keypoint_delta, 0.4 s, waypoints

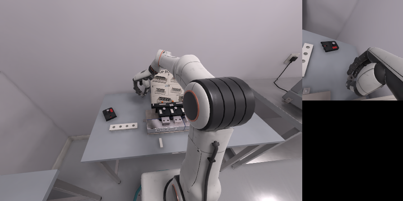R -66 466 599, 0 100 1, -90 0 43, 15, tips 21 47 176, 34 83 178, 9 84 177, -15 61 79, -31 59 72. Base. Head -6 42. Camera 1457, 0 67 74, 100 0 0

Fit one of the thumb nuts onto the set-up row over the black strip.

R534500474488499513512500483t502528490i497486495m499487494r500500500l501500501 B500500500
